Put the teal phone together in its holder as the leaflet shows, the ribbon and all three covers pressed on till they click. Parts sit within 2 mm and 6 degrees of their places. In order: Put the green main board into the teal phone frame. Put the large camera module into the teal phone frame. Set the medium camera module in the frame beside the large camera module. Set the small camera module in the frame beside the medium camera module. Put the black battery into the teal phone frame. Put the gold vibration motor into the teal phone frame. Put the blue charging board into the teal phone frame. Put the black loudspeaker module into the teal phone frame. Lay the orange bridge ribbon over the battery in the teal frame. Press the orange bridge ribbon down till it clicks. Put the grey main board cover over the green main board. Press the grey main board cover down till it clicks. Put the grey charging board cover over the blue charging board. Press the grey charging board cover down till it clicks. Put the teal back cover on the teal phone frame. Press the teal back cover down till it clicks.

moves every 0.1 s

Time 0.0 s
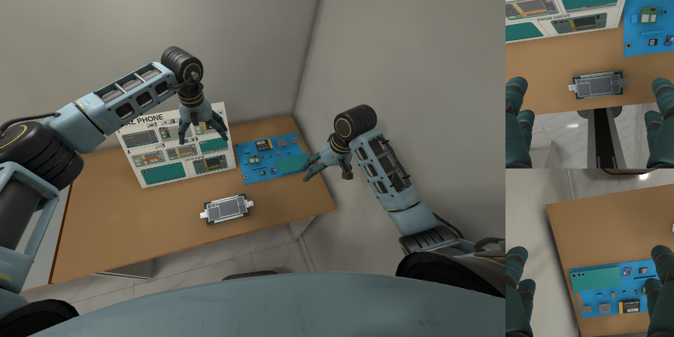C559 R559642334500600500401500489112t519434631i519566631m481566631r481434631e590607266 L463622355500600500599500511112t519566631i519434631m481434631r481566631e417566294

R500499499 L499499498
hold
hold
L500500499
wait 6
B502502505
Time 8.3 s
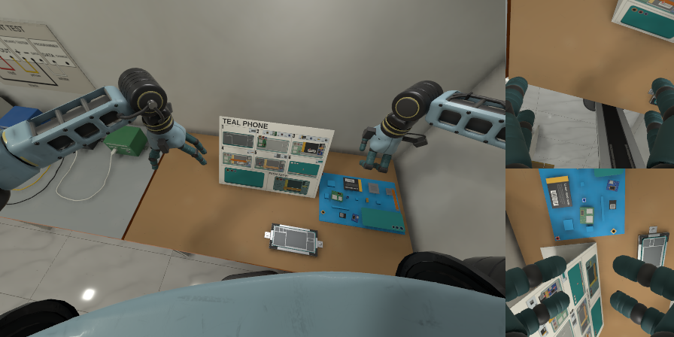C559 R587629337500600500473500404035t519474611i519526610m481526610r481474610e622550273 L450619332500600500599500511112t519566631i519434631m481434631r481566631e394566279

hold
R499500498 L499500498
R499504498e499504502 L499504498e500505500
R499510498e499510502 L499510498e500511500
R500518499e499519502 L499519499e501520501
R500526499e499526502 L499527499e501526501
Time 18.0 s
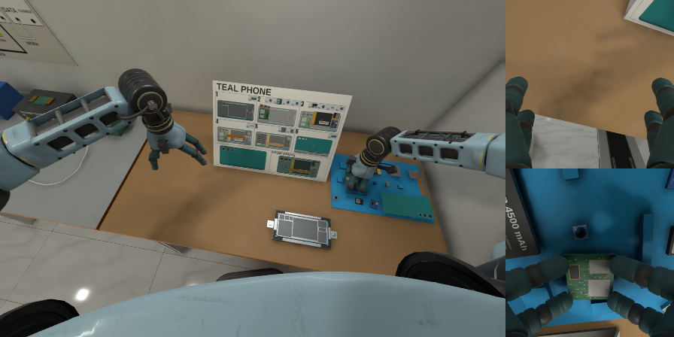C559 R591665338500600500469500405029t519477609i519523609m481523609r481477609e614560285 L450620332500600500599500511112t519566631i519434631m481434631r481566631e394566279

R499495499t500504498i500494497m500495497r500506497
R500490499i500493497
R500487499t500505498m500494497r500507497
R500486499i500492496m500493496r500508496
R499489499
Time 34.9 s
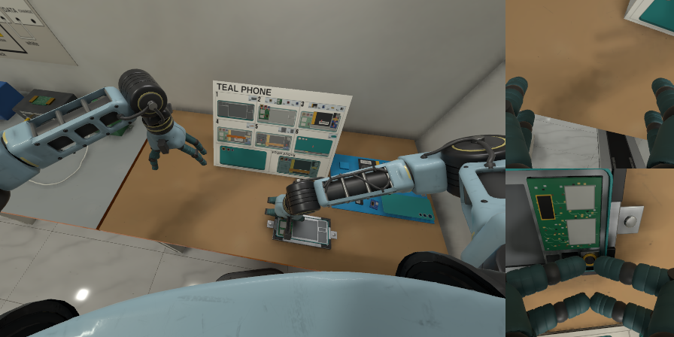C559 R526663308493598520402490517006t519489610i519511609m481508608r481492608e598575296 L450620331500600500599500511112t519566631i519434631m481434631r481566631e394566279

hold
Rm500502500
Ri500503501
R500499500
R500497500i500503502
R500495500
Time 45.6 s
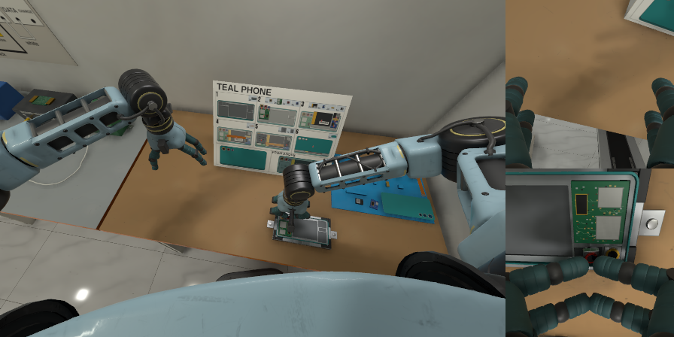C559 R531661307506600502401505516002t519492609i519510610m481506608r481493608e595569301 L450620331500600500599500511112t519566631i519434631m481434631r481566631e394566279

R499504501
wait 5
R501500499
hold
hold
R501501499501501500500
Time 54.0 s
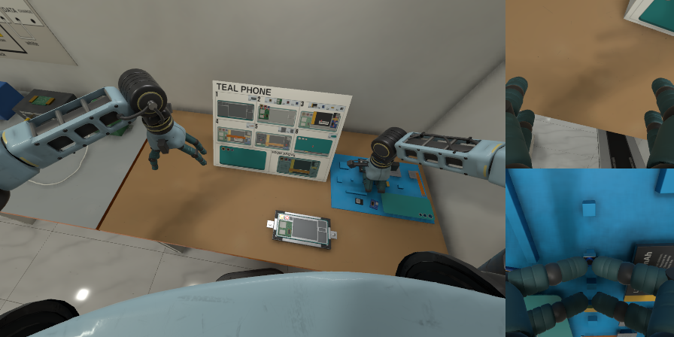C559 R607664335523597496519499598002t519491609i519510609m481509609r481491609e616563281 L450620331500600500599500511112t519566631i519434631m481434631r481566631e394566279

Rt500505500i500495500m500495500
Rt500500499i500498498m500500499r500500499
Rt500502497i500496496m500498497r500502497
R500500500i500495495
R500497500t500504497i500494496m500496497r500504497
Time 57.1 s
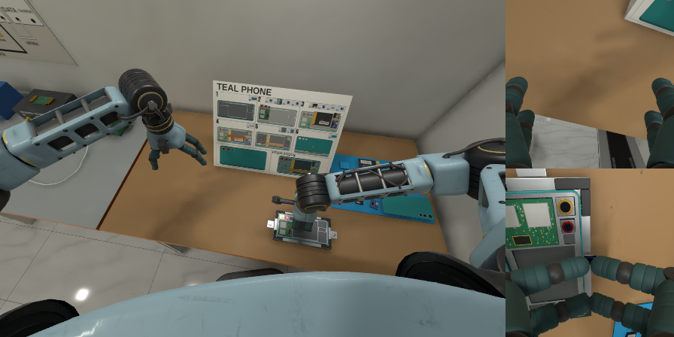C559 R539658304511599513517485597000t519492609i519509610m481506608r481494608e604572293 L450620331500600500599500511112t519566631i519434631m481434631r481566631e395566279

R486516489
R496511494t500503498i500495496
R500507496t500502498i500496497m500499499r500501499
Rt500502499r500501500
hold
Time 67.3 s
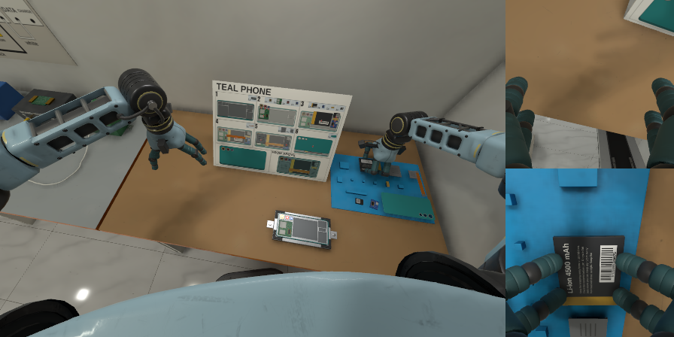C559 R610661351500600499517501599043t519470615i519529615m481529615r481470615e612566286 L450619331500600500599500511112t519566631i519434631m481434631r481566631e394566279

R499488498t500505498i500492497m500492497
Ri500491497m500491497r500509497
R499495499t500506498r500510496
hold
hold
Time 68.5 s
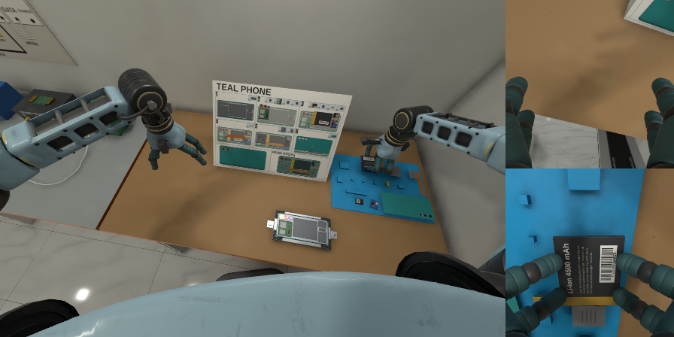C559 R610656351500600499514500599043t519470615i519529615m481529615r481470615e614563284 L450619331500600500599500511112t519566631i519434631m481434631r481566631e394566279

R479480481500473500500
R468483472500458501500
R458487463499444501500
R451492457499434501500
R446495453498427500500
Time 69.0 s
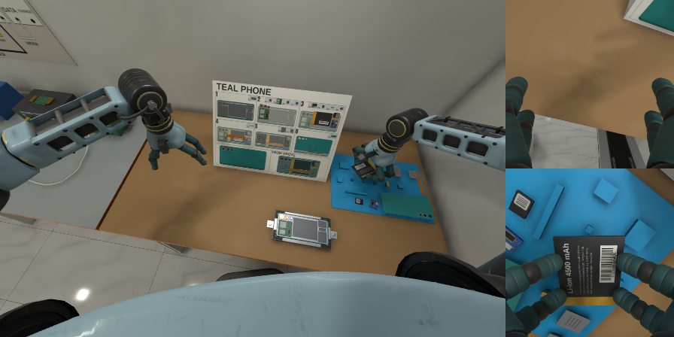C559 R596651340500600500453501588043t519470615i519529615m481529615r481470615e619559278 L450619331500600500599500511112t519566631i519434631m481434631r481566631e394566279

R443498451498424500500e506495490
R442499450498422500500
R442499449498422500500
R441499449498421500500
R441499449498421500500
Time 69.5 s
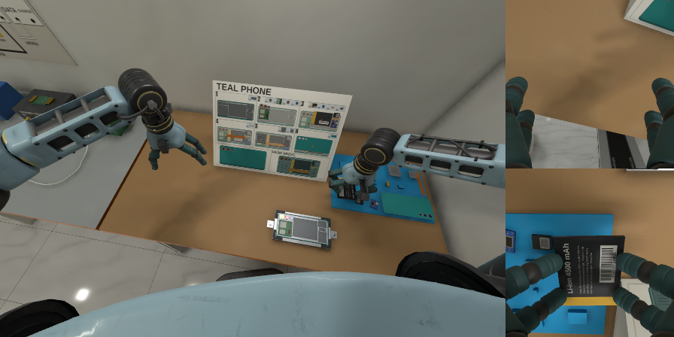C559 R575651321503600499400503505043t519470615i519529615m481529615r481470615e621558274 L450619332500600500599500511112t519566631i519434631m481434631r481566631e394566279

R441499449498422499500
R442500449499423499500e488507520
R444500450499424499500e484508525
R448503454499428499500e480510529
R453509458499436499500e477514530
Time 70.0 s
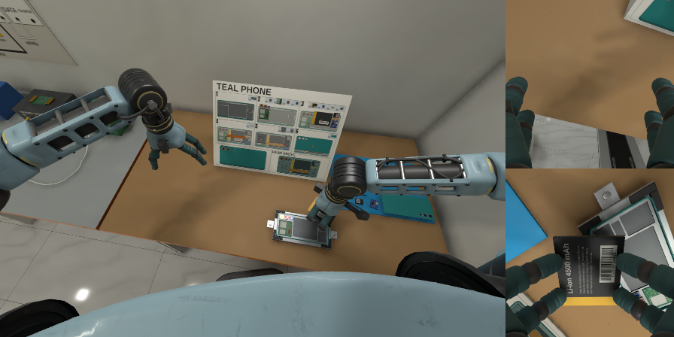C559 R553651303505600501443504418043t519470615i519529615m481529615r481470615e617561282 L450619332500600500599500511112t519566631i519434631m481434631r481566631e394566279

R462514466500448500500e476515527
R472519474500463500500
R482519483500477501500
R489518490500488501500
R494515494
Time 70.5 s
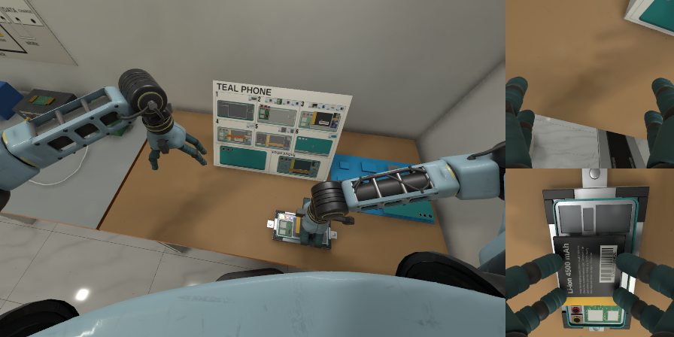C559 R544658295504600503482504402043t519470615i519529615m481529615r481470615e609566290 L450620332500600500599500511112t519566631i519434631m481434631r481566631e394566279

R497510496500498500500
hold
R499502498
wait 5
R500500500
hold
hold
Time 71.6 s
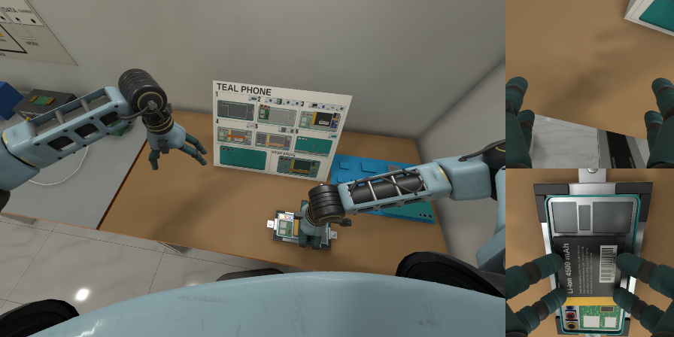C559 R543661294504600503483504402043t519470615i519529615m481529615r481470615e608568291 L450620332500600500599500511112t519566631i519434631m481434631r481566631e394566279

hold
R500501499500500501500
R500502498
hold
R499502497
R498502497
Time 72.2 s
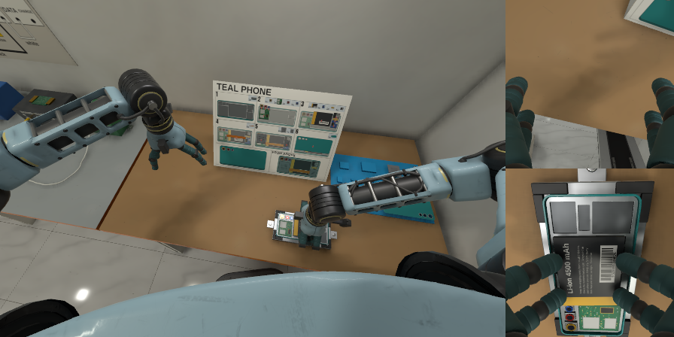C559 R543661294503600503483503402043t519470615i519529615m481529615r481470615e608568290 L450620332500600500599500511112t519566631i519434631m481434631r481566631e394566279

R498503497500500501500
R498503498499500502500
R500503499498500503500
hold
R501501499498500502500
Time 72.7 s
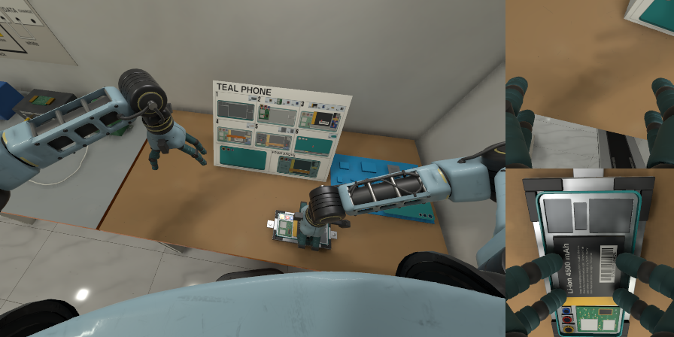C559 R543662294501600502483502402043t519470615i519529615m481529615r481470615e608569290 L450620332500600500599500511112t519566631i519434631m481434631r481566631e394566279

hold
Rt500504499i500493497m500493497r500508497
Rt500501499i500497499m500497499r500503499
Rt500498501i500502501m500502501r500498501
R500498499t500498502i500502502m500502502r500498502
R500495499
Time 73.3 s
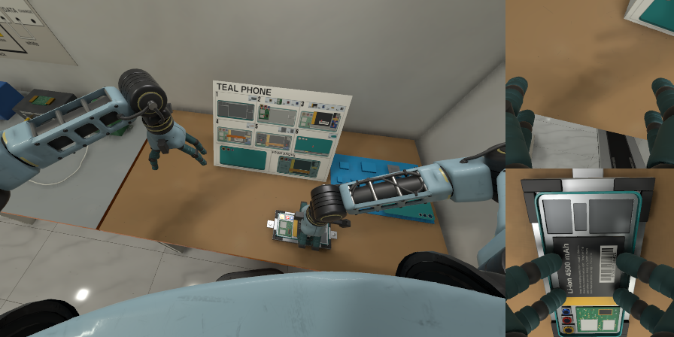C559 R543663294500600500483500402044t519469616i519530616m481530616r481470616e609568290 L450620332500600500599500511112t519566631i519434631m481434631r481566631e394566279

R500491499t500499501
R500488499
R500490499t500499500i500501500m500501500r500499500
Ri500502500m500502500
Rt500499500r500498500
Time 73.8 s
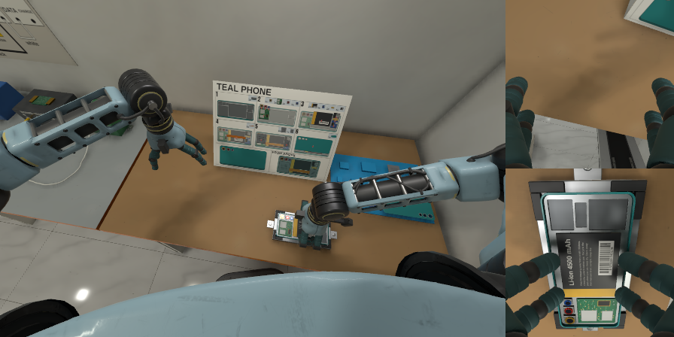C559 R543659294500600500483500402048t519468617i519532617m481532617r481468617e610567289 L450620332500600500599500511112t519566631i519434631m481434631r481566631e394566279

Rt500499500
R500499500
Ri500501500
Rt500506494i500494494m500494494r500506494
R500497499t500510492i500490492m500490492r500510492
R501495500500501501500t500510493r500510493
R506490503500504501500t500509497i500492496m500492496r500509496
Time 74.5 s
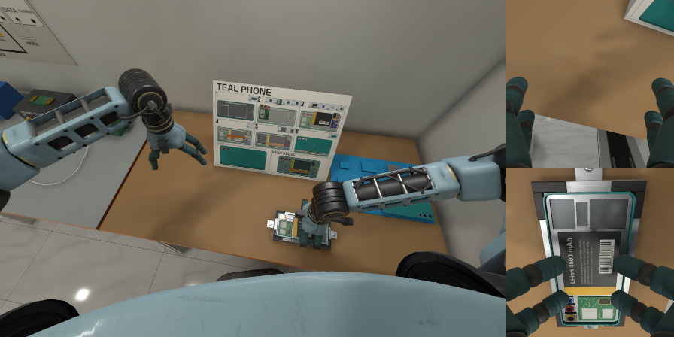C559 R543659294500600500483500402034t519475610i519525611m481525611r481474611e610566289 L450620332500600500599500511112t519566631i519434631m481434631r481566631e394566279

R515486508500509501500t500510499i500491498m500491498r500509498
R532484516501518502500t500505499i500494499m500494499r500506499
R548484526501527503500t500505500i500495500m500495500r500506500
R564488534502536503500t500503500i500495500m500495500r500505500
R574493541502542504500t500502500i500498499m500498499r500502499
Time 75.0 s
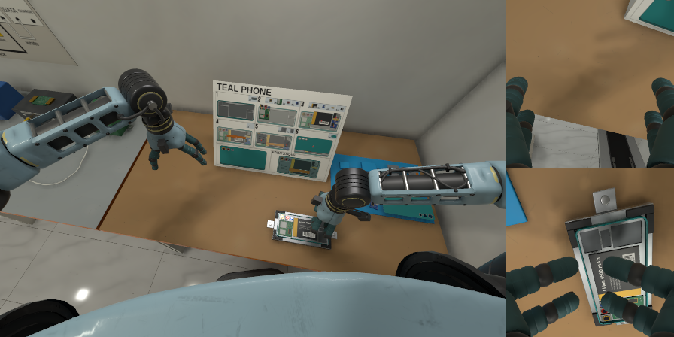C559 R555653301497600501459500409016t519485609i519517609m481517609r481484609e619560277 L450620332500600500599500511112t519566631i519434631m481434631r481566631e394566279

R580496544503546503500t500501500i500497500m500497500r500502500
R583498546504547503500t500502499i500497498m500497498r500503498
R583499546505547503500t500501500i500500501m500500501r500501500
R584499546505547502500i500499500m500499500
R583499546505548501500i500500501m500500501
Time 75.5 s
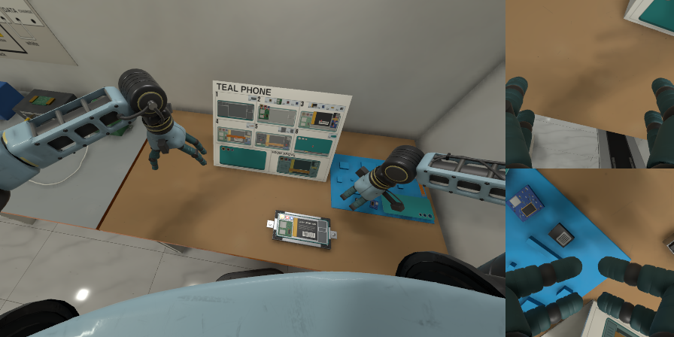C559 R586653319495600508414500449012t519486609i519514609m481514609r481486609e626555262 L450620332500600500599500511112t519566631i519434631m481434631r481566631e394566279

R583500545505547501500
R579503543505545500500
R572507540505541500500
R557510533505534499500
R541513524504525499500e493507523
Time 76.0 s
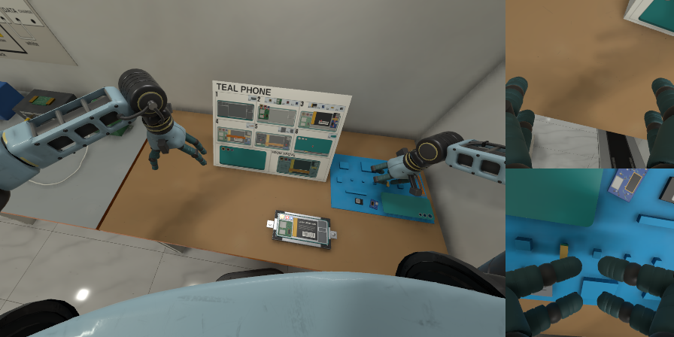C559 R616654335500599515400499504011t519486609i519514609m481514609r481486609e625555265 L450620332500600500599500511112t519566631i519434631m481434631r481566631e394566279

R524514514503515498500
R512513507
R504510502501503499500
hold
R499503500
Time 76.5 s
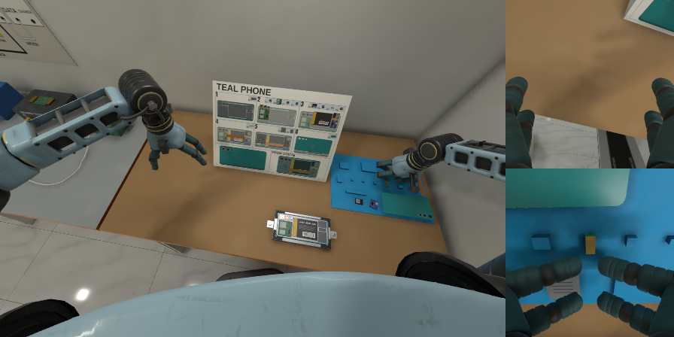C559 R622659339503598517402500518011t519486609i519514609m481514609r481486609e623557269 L450620331500600500599500511112t519566631i519434631m481434631r481566631e394566279

R499501499
hold
hold
R499499499
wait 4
R498498499
hold
hold
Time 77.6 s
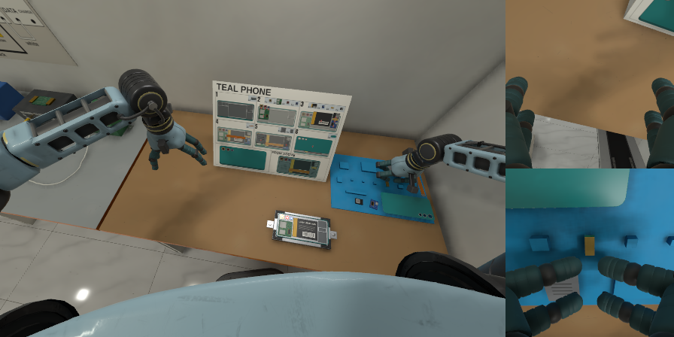C559 R622660339503598517402500518011t519486609i519514609m481514609r481486609e623557270 L450620332500600500599500511112t519566631i519434631m481434631r481566631e394566279

hold
hold
R500501499
R500504499
R500508499
R499511499500499499500
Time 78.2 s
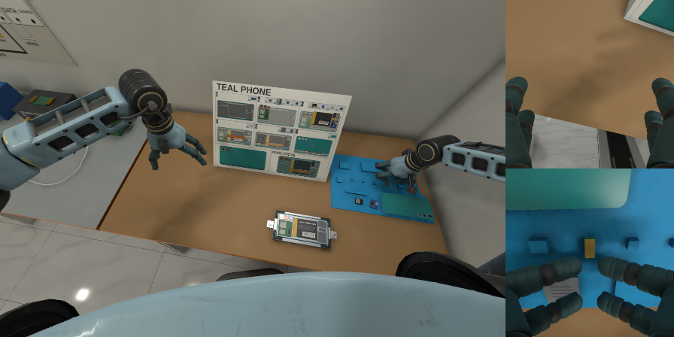C559 R622661339503598517402500518011t519486609i519514609m481514609r481486609e623558270 L450620332500600500599500511112t519566631i519434631m481434631r481566631e394566279

R499511499
R499509499
R499505498500500500500
hold
hold
hold
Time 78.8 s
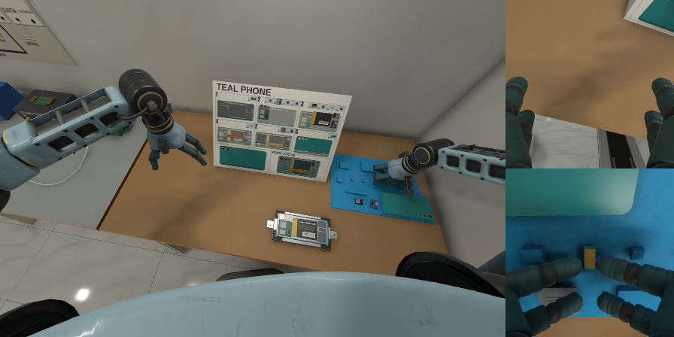C559 R622664339503598517402500517011t519486609i519514609m481514609r481486609e622559272 L450620332500600500599500511112t519566631i519434631m481434631r481566631e394566279

Rt500505500i500495500m500495500r500505500
hold
Rt500505500i500495500m500495500
Rt500505500i500495500m500495500r500505500
Rt500505500i500495500m500495500r500505500
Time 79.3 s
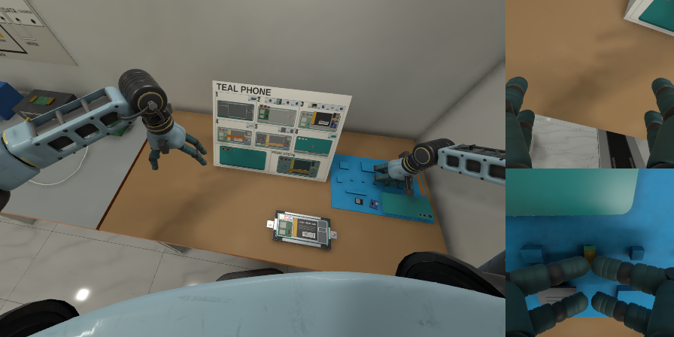C559 R622664339503598517402500517000t519493609i519509609m481508609r481492609e622559272 L450620332500600500599500511112t519566631i519434631m481434631r481566631e394566279

R499497499t500499500i500499500m500495500
R499496499t500501499i500498499m500499499r500500499
R500492500t500502497i500496496m500497497r500502497
R500488500t500505497i500494496m500495496r500504496
R500486499
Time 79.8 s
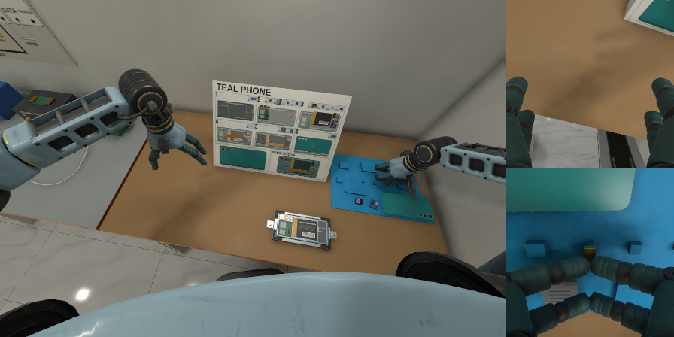C559 R622662339503598517402500517000t519493609i519508609m481506608r481493608e622558271 L450620331500600500599500511112t519566631i519434631m481434631r481566631e394566279

R499487499t500504498m500496497
R499491499
hold
R499497499
hold
hold
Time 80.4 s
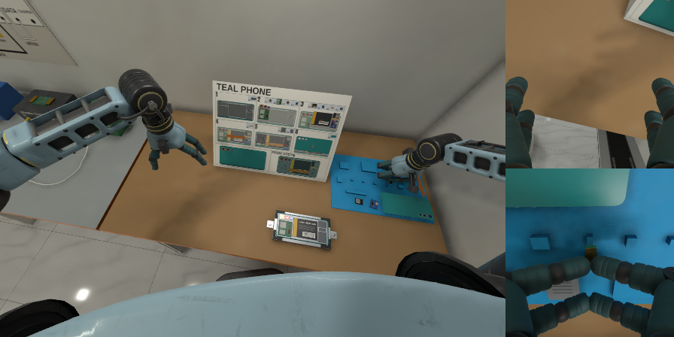C559 R622659339503598517402500517000t519493609i519509610m481505608r481493608e623557269 L450620332500600500599500511112t519566631i519434631m481434631r481566631e394566279

hold
R499497499
R498495498500501500500
R492490493499505500500
R483487486498512499500
R466484474497523498500
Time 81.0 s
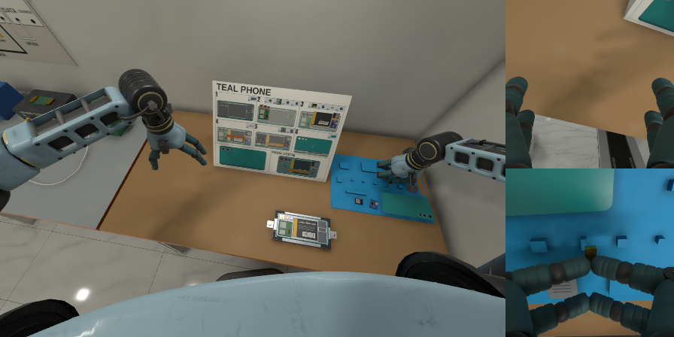C559 R619657337505599516403501524000t519493609i519509610m481505608r481493608e624556268 L450620331500600500599500511112t519566631i519434631m481434631r481566631e394566279

R451484463496534498500
R437487454495544498500
R430491448495550498500
R427495444494553498500
R425498442493554499500
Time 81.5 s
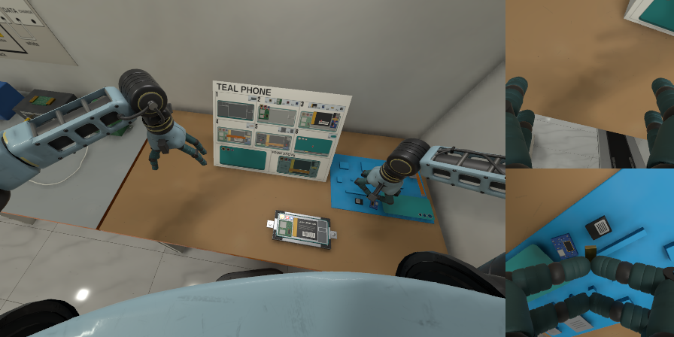C559 R596653319513599504433506574000t519493609i519509610m481505608r481493608e625555264 L450620332500600500599500511112t519566631i519434631m481434631r481566631e394566279

R425499442493555501500e492507522
R425501442492554502500
R428506443493553503500
R432511445493550503500
R443516454494542503500
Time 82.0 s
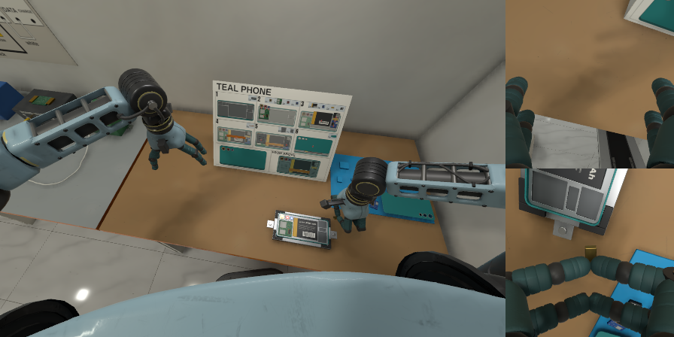C559 R569655298508599488495512599000t519493609i519509610m481505608r481493608e622559273 L450620332500600500599500511112t519566631i519434631m481434631r481566631e394566279

R457518465496532503500i500493495
R474519478497520503500
R487517488
R496513495
hold
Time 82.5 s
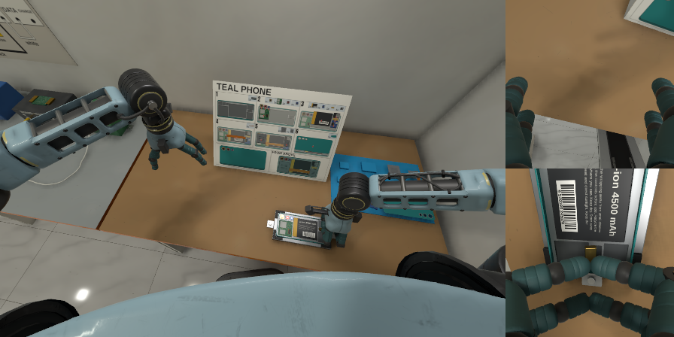C559 R560661291502599483517516597000t519493609i519508610m481505608r481493608e618564278 L450620332500600500599500511112t519566631i519434631m481434631r481566631e394566279

R500504500
hold
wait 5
R501500499
hold
hold
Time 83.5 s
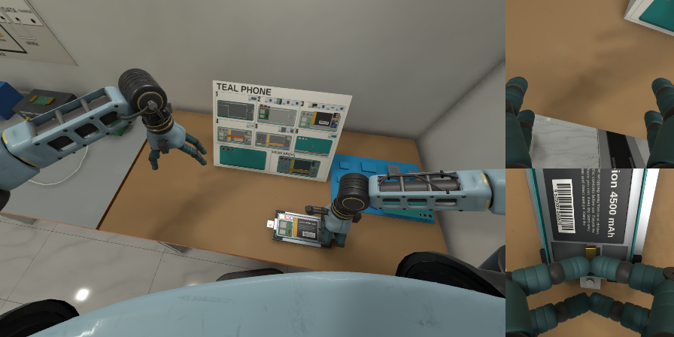C559 R560662291502599483517516597000t519493609i519508610m481505608r481493608e618564278 L450620332500600500599500511112t519566631i519434631m481434631r481566631e394566279

hold
hold
R501500499502500499500
R502501499503501498500
R502502500
R503502500
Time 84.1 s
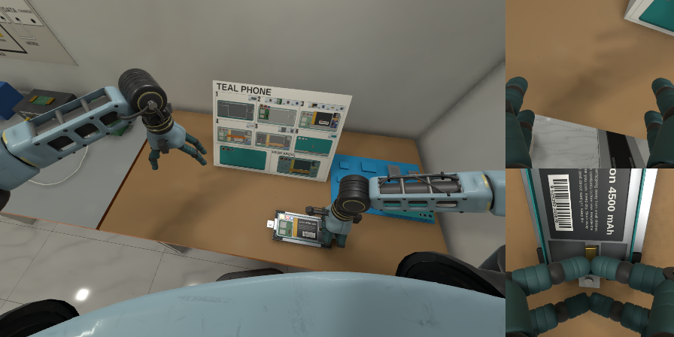C559 R561663291503599486518514597000t519493609i519508610m481505608r481493608e618564278 L450620332500600500599500511112t519566631i519434631m481434631r481566631e394566279

R502502500501500500500
R502502500501500499500
R501502499505500495500
R500502499510500491500t500503499i500493494
R500502498512500489500
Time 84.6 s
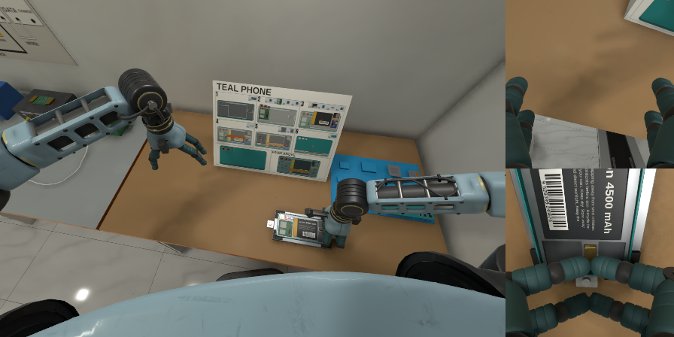C559 R562664292508599491518507598000t519493610i519508609m481505608r481493608e618565278 L450620332500600500599500511112t519566631i519434631m481434631r481566631e394566279

R499501498512500490500
Re493504509
Rt500503498i500495496m500498498r500503498
Rt500501500i500498499m500499500r500501500
Rt500499500i500501500m500501500r500499500
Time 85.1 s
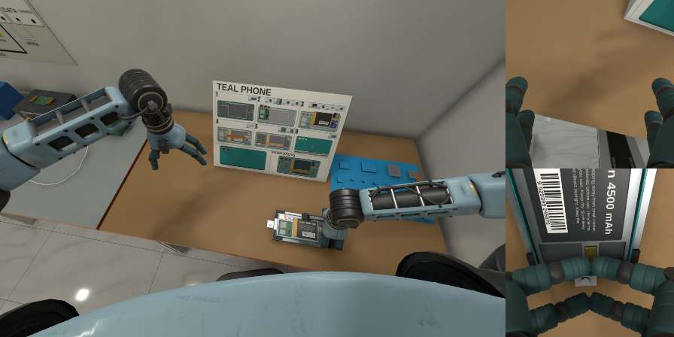C559 R562664292515599500519497598000t519493609i519509609m481506609r481493608e616567281 L450620332500600500599500511112t519566631i519434631m481434631r481566631e394566279

Rt500496501i500503500m500503500r500497500
Rt500494501i500504500m500504500r500496500
Rt500495501i500504500
Rt500496501i500503500r500498500
Ri500501500m500502500
Rm500502500r500499500
R500497499
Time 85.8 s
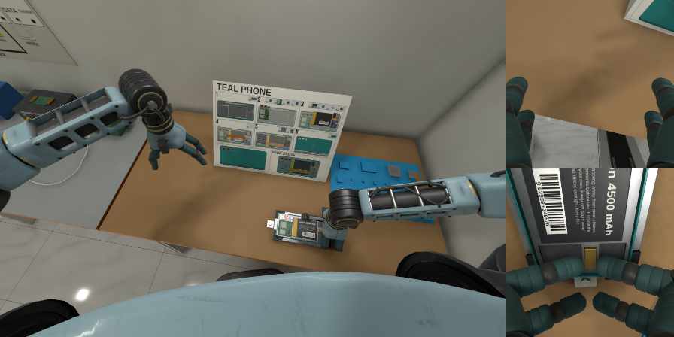C559 R562664292515599500519497598009t519487610i519513609m481511609r481489608e616567281 L450620332500600500599500511112t519566631i519434631m481434631r481566631e394566279

R500494500
R500490500
R500488499t500500499
R500490499
hold
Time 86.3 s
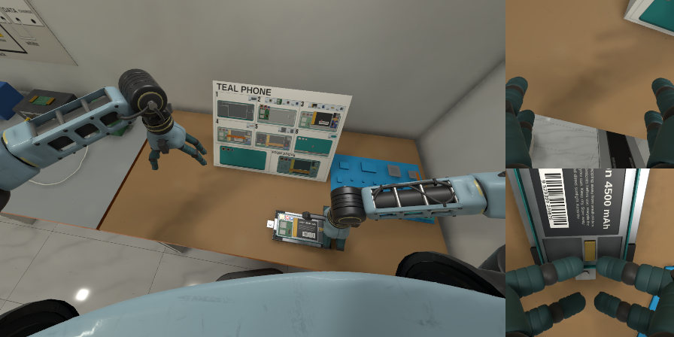C559 R562661292515599500519497598009t519487609i519513609m481511609r481488608e617566280 L450620332500600500599500511112t519566631i519434631m481434631r481566631e394566279

Rr500500501
hold
hold
R500496499t500489500i500510500m500512500r500489500
R503493501
R518488507500503498500t500491500m500510500
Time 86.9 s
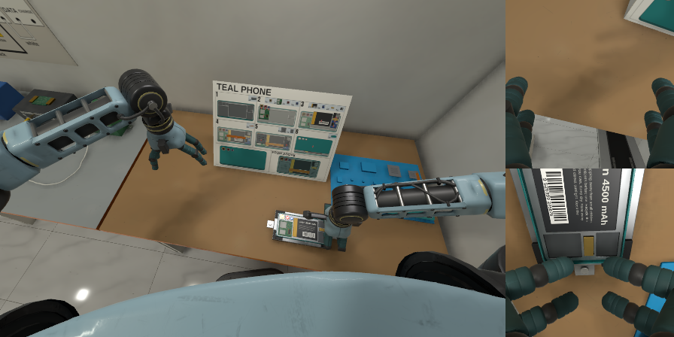C559 R562659292515599500519497598025t519478609i519520609m481520609r481480609e617565279 L450620332500600500599500511112t519566631i519434631m481434631r481566631e394566279

R536485515499506496500i500505500
R558485525497509493500
R574488532496512491500r500499500
R584495537495514490500
R587502538495515490500
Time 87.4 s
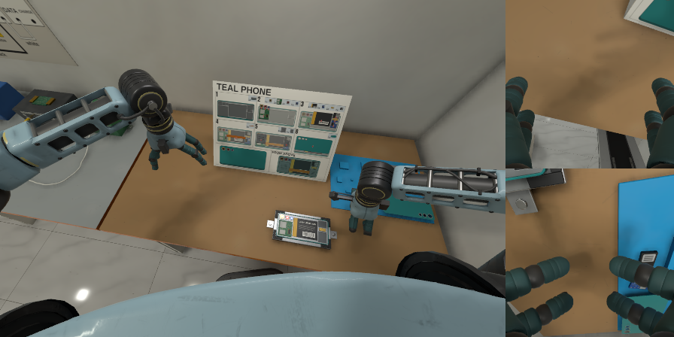C559 R586655303524597493531499595030t519477609i519523609m481523609r481477609e623559270 L450620332500600500599500511112t519566631i519434631m481434631r481566631e394566279

R582508536496514491500
R573511532496512492500
R552513522498508494500
R531513513499505496500
R514510506
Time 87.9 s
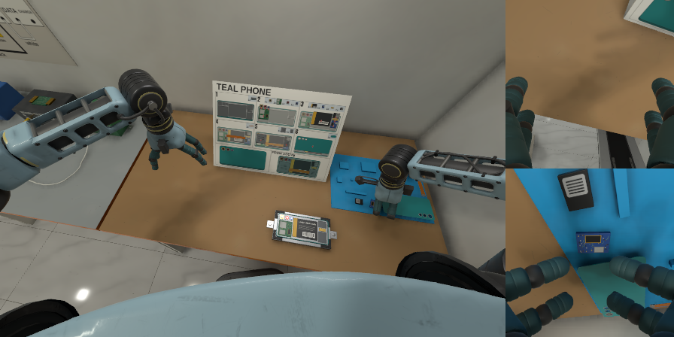C559 R609660312530594485544501590030t519477609i519523609m481523609r481477609e623558270 L450620332500600500599500511112t519566631i519434631m481434631r481566631e394566279

R504507502
hold
hold
hold
hold
R500501498
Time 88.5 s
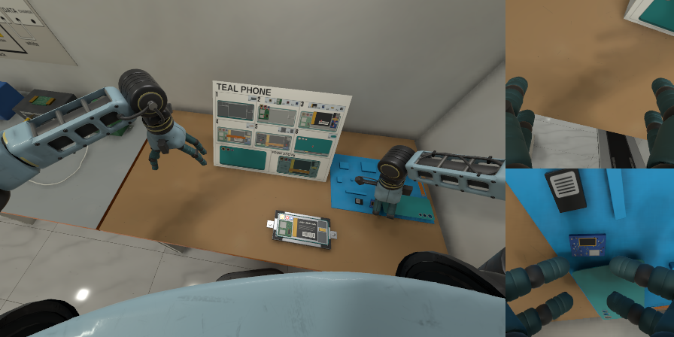C559 R610661313531594485544500590030t519477609i519523609m481523609r481477609e622559271 L450620332500600500599500511112t519566631i519434631m481434631r481566631e394566279

R500504498500499500500
R500508497
R499511498500498499500e496502509
R499511498
R499509499
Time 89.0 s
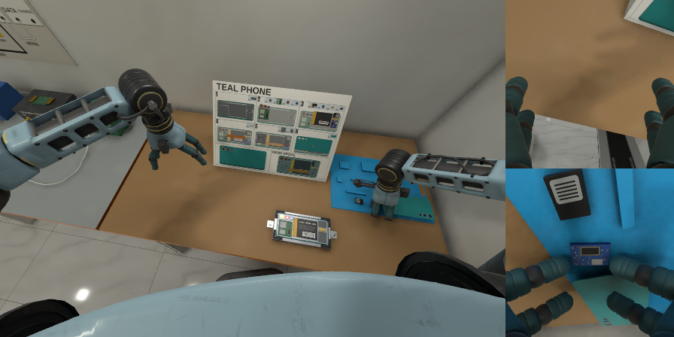C559 R610664312532594485543500590030t519477609i519523609m481523609r481477609e621560273 L450620332500600500599500511112t519566631i519434631m481434631r481566631e394566279

hold
hold
hold
hold
Rt500505500i500495500m500495500r500505500
hold
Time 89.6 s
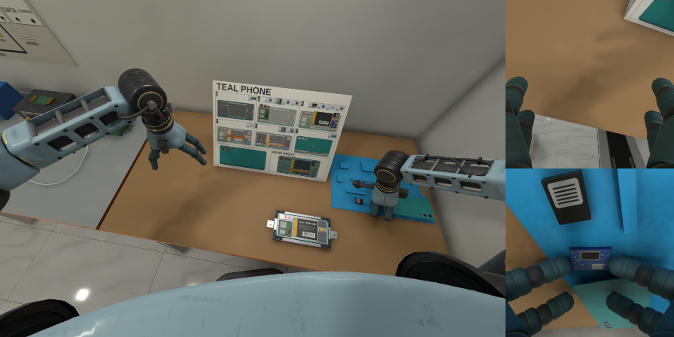C559 R610665312532594485542500591027t519479609i519522609m481521609r481479609e621560274 L450619332500600500599500511112t519566631i519434631m481434631r481566631e394566279

R500500499m500495500r500505500
Rt500504500i500495500m500495500r500504500
Rt500501499i500498499m500498499r500502499
Rt500503499i500495498m500496498r500504498
Rt500503498i500495497m500496497r500505497
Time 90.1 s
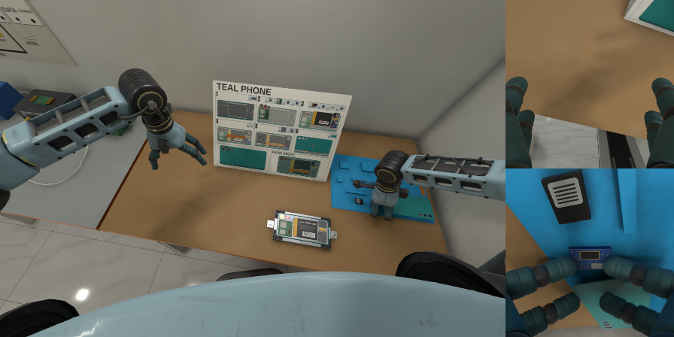C559 R610665313532594485542500591020t519482609i519519609m481516608r481484608e621560274 L450619332500600500599500511112t519566631i519434631m481434631r481566631e394566279

hold
R500499499
R500497499i500495498
R500492499t500504498
R499487499t500503499i500496498m500501501r500498501
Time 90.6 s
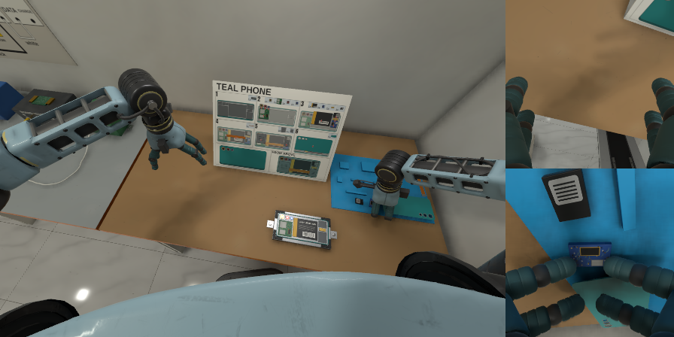C559 R610664312532594485542500591020t519482609i519519609m481513606r481488606e621560273 L450619332500600500599500511112t519566631i519434631m481434631r481566631e394566279

R499483499t500502500i500497499m500502502r500497502
R499483499
R500486499
R500491499t500502499
hold
